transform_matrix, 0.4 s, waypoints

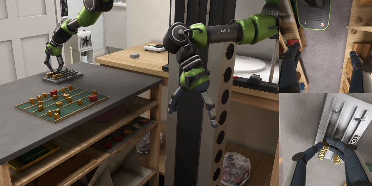R 83 -787 51, -1 -5 -100, -51 86 -4, 10, tips 0 -15 145, 12 11 146, -12 15 147. L 224 189 139, 0 0 -100, 0 100 0, 126, tips 0 75 145, 12 -74 147, -12 -74 147. Base. Camera 955 643 533, -69 -63 -36, -68 74 0
right matrix: -0.862 -0.507 -0.006 0.083 -0.506 0.861 -0.051 -0.787 0.031 -0.041 -0.999 0.051; gripper: 0.010; thumb: 0.000 -0.015 0.145; index: 0.012 0.011 0.146; middle: -0.012 0.015 0.147
left matrix: -1.000 0.004 0.001 0.224 0.004 1.000 -0.002 0.189 -0.001 -0.002 -1.000 0.139; gripper: 0.126; thumb: 0.000 0.075 0.145; index: 0.012 -0.074 0.147; middle: -0.012 -0.074 0.147
base: 0.000 0.000 0.000

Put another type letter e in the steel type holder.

right matrix: -0.862 -0.506 -0.024 0.086 -0.507 0.860 0.066 -0.790 -0.013 0.069 -0.998 0.046; gripper: 0.000; thumb: 0.000 -0.011 0.144; middle: -0.012 0.010 0.146
left matrix: -1.000 0.004 0.001 0.223 0.004 1.000 -0.003 0.189 -0.001 -0.003 -1.000 0.139
